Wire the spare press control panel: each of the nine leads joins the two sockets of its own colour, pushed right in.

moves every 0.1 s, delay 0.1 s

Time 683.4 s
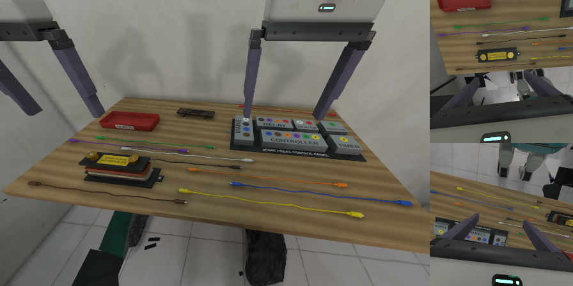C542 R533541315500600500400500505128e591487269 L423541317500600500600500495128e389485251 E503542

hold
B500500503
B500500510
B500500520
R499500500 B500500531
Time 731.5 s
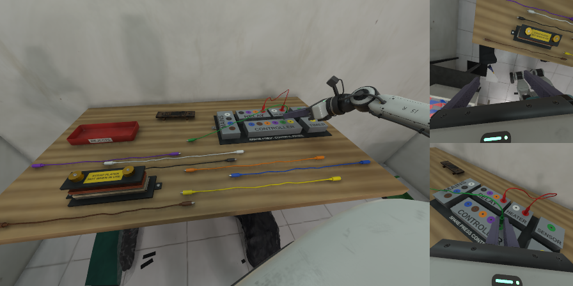C542 R580592400451560564580501560012e627542283 L388541263500600500588500548128e394485189 E471542

hold
R499503500
R498506500
R498507500
R499508500
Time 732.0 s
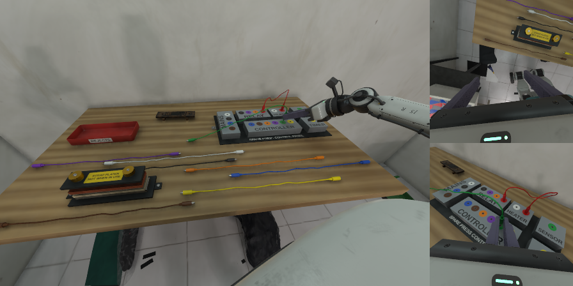C542 R579593399451560564580501560012e626542284 L388541263500600500588500548128e394485189 E471542

R500508500499500500500
R501508499498500500500
R502511498498500499500
R502515498497500498500
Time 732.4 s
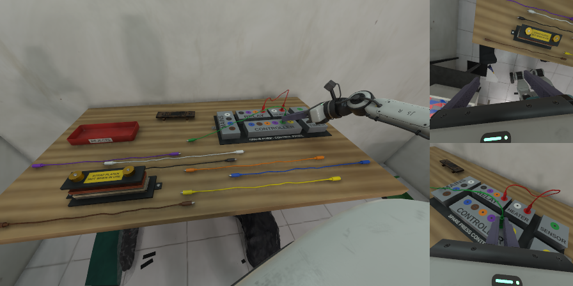C542 R579595400451560563580502560012e626542284 L388541263500600500588500548128e394485189 E471542

R501517498
R501519497496499498500
R502522497495499498500
R502523497494499497500
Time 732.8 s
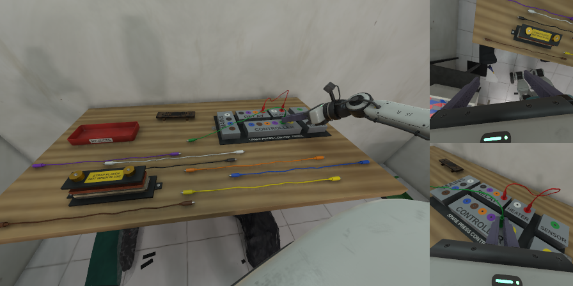C542 R580596400451559564580501560012e626542285 L388541263500600500588500548128e394485190 E471542

R503520496
hold
hold
R501511499497500499500
R500502501499500500510
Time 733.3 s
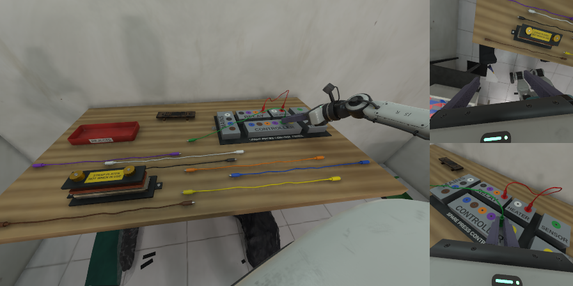C542 R580597400451560563580501560012e626542286 L388541263500600500588500548128e394485190 E471542

R500501501
R500500501500500499500
hold
R500499499
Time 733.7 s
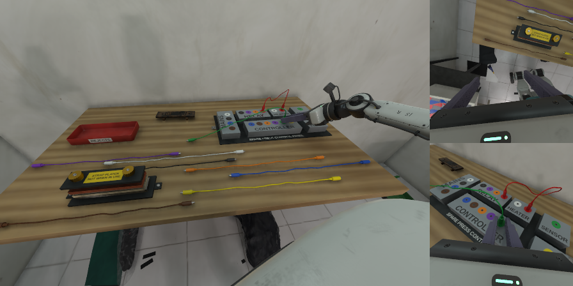C542 R580597400451560564580501560022e626542284 L388541263500600500588500548128e394485189 E471542

R506493492499500500500
R512484485499500500504
R515473480498502501500
R512466479495504502500e507504478
